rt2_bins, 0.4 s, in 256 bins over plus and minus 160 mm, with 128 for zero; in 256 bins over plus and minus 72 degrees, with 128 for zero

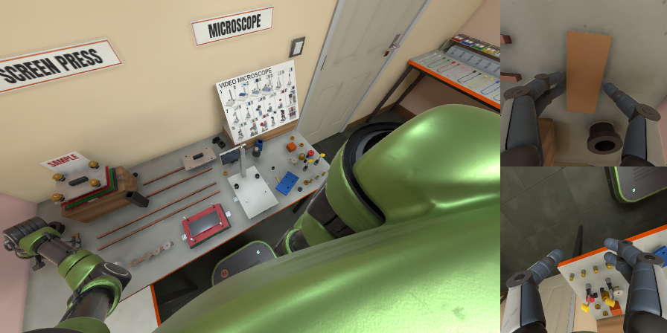R 149 -546 127, 0 0 -100, 31 95 0, 60, tips 0 -39 145, 12 38 147, -12 38 147. L 529 614 26, 0 0 -100, 0 100 0, 60, tips 0 39 145, 12 -38 147, -12 -38 146. Base. Camera 92 -33 819, 46 -26 -85, -49 -87 0

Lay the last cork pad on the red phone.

0 128 128 128 128 128 128 132 128 128 128 128 128 128 128 128 128 128 128 125 128 128 128 133 128 128 128 128 128 128 128 128 128 128 128 128
